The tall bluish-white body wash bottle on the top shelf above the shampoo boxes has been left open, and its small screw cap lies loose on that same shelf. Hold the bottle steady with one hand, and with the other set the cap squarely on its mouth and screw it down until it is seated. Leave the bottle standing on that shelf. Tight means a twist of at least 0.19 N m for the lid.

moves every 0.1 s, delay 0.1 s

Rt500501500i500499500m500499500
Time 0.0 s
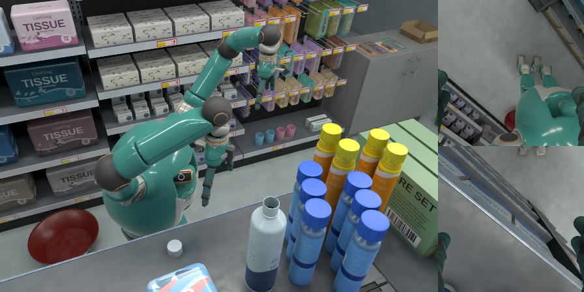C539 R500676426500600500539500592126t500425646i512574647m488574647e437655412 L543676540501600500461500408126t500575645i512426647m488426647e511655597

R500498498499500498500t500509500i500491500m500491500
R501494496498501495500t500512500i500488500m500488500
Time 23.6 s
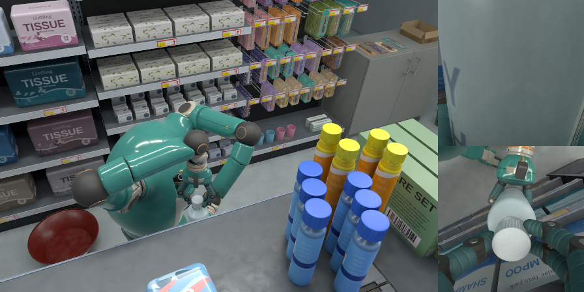C539 R486715444499600497599501486028t500476645i512520646m488522646e422664409 L482763432478497402402497522012t500518642i512490643m488488643e529702514

R500502500499550499500
R500502500499554499500e498498503
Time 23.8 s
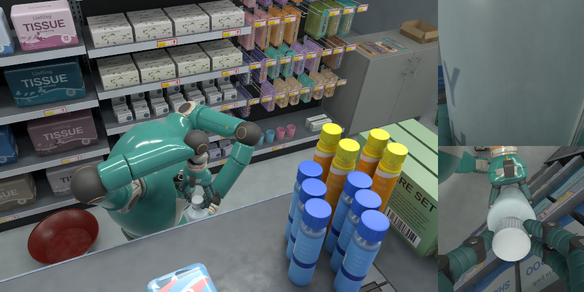C539 R486715444499600496588499452028t500476645i512520646m488522646e421663411 L482763432478497402402497522012t500518642i512490643m488488643e529702514

R499503500500555499500e500500501
R499503499500555500500e500501499
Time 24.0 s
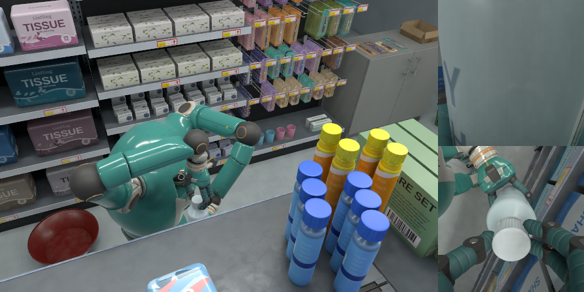C539 R486716445499600497562498422028t500476645i512520646m488522646e421663411 L482763433478497402402497522012t500518642i512490643m488488643e529702514

R499502499499555500500e501501499
R500503499499556500500e501500500
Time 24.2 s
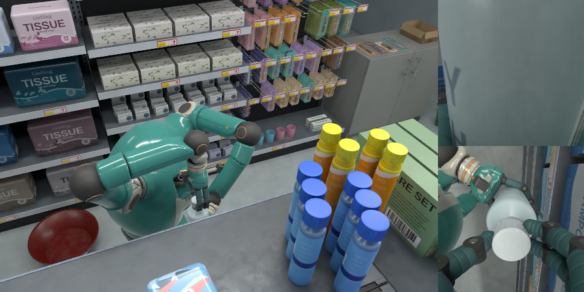C539 R486715444499600497527497404028t500476645i512520646m488522646e421663411 L482763432478497402402497522012t500518642i512490643m488488643e529702514

R500503499499556499500e500501499
R499502499499555499500e499500499
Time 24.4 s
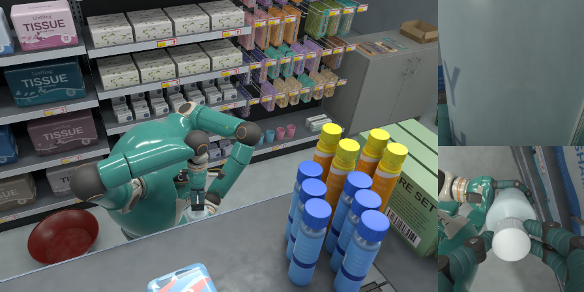C539 R486715444499600496486496401027t500476645i512520646m488522646e421663411 L482763433478497402402497522012t500518642i512490643m488488643e529702514

R499503499500555499500e500501498
R499502500500555499500e499501499
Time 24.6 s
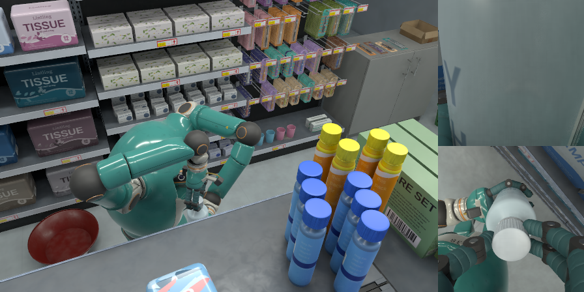C539 R486715444499600497449497414027t500476645i512520646m488522646e420663411 L482763432478497402402498522012t500518642i512490643m488488643e529702514

R499503500499555500500e500501499
R499503500499555500500e501501499
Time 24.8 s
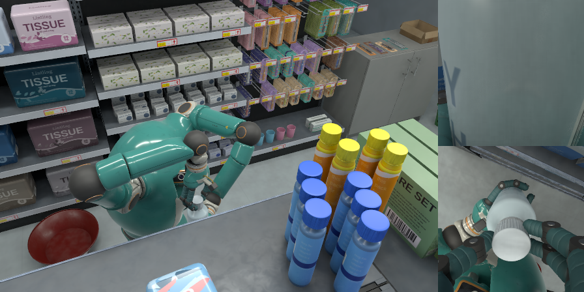C539 R486716444498600497419497441027t500476645i512520646m488522646e421663411 L482763433478497402402497522012t500518642i512490643m488488643e529702514

R499502500499555499500e498500500
R498503499499556499500e499501499
